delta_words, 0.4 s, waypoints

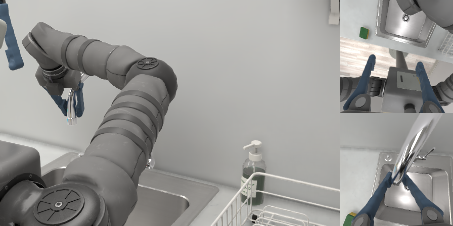R -249 435 1272, 12 82 56, 98 0 -20, 19. L -356 233 978, 0 100 0, 92 0 -38, 124. Camera 677, 1 33 94, 100 -2 0

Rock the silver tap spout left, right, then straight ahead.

R left 11 away 5 tipaway 0 close 2 L left 1 tipaway 0
